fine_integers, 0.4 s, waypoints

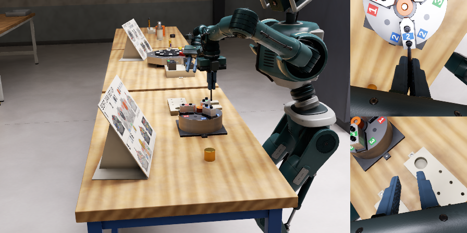R 402 -302 199, 31 55 -77, 86 -50 -1, 26. L 363 47 204, 0 0 -100, -99 -17 0, 6. Base. Camera 671 1836 692, -8 -94 -32, -100 9 -2
40204,-30203,19935,-23221,-13269,-8208,2596,36276,4670,20396,-24013,20251,26,561,0,0,0

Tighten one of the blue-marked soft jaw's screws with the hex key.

40200,-30213,19898,-23221,-13270,-8211,2596,35972,4468,20335,-30630,6957,43,0,-11,13,0
